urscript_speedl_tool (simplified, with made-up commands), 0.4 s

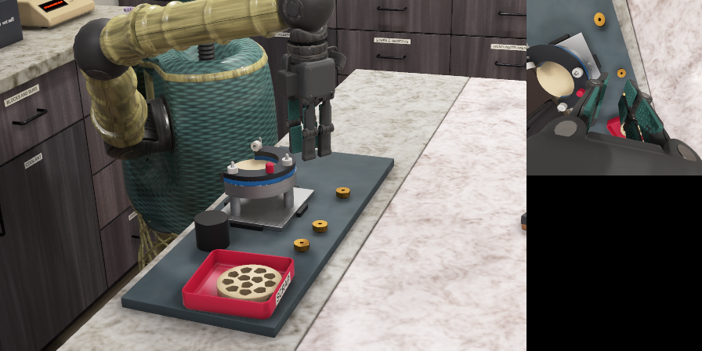R 52 509 1293, 0 100 0, 48 1 -88, 28. Camera 1700, -2 40 92, 100 5 0

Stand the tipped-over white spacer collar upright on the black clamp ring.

speedl(in_tool([-0.030, -0.111, -0.025, -0.01, 0.00, 1.85]), a=5)
rq_move(191)
